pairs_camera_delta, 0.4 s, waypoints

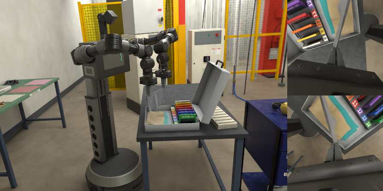R 37 -8 1478, 6 95 31, 83 12 -55, 2. L 151 -67 1639, 6 95 31, -83 -13 55, 2. Base. Camera 662, -6 -95 -31

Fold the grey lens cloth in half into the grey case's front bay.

R: position x=+0 y=+0 z=+0 rotation rx=+0.0 ry=+0.1 rz=+0.0 grip=-1 | L: position x=+0 y=+0 z=+0 rotation rx=+0.1 ry=+0.1 rz=+0.0 grip=-1 | base forward=+0 left=+0 turn_left=+0.0
